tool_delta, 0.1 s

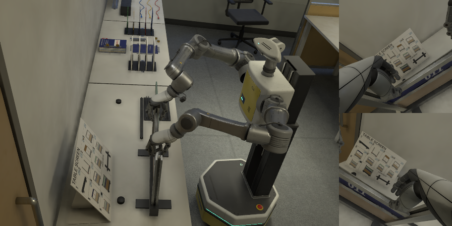R 31 1013 1266, -1 100 -4, -100 -1 -4, 21, tips 16 33 134, 26 70 136, 7 70 136, -11 46 60. L 44 1020 1035, -1 100 3, 100 1 4, 21, tips 15 -32 134, 26 -68 136, 7 -68 135, -11 -47 60. Base. Camera 1317, 6 61 79, 100 -9 0

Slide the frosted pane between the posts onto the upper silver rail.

R486518471500501500501t500500500i500500500m500501500r500497507 L526512493500500500502t500501500i500498500m500499500r500503507 B500500500
